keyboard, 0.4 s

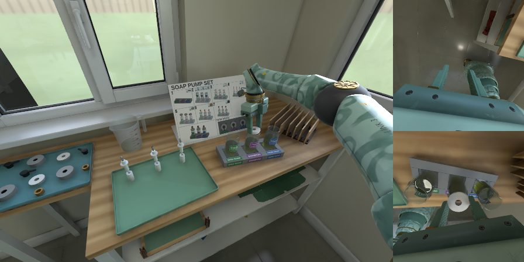R 242 400 550, 15 98 -14, 79 -4 61, 47. L -495 325 34, -1 100 0, 91 1 40, 46. Base. Head -24 37. Camera 551, 0 60 80, 100 0 0

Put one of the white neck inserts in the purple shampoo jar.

R> d1 f3 s1 i6 e12 j4 x10
